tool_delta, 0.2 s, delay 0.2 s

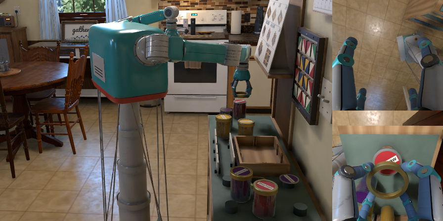R 365 535 1806, 0 100 1, 64 1 -77, 67, tips 0 -40 123, 40 0 123, 0 40 123, -40 0 123. L 25 368 2132, 0 100 0, 83 0 -55, 126, tips 0 73 123, 73 0 123, 0 -73 123, -73 0 123. Base. Camera 687, -1 32 95, 100 2 0

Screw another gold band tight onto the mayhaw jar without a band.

R513488523500500500485t500512497i482500496m500482496r518500497 L500500500 B500500500
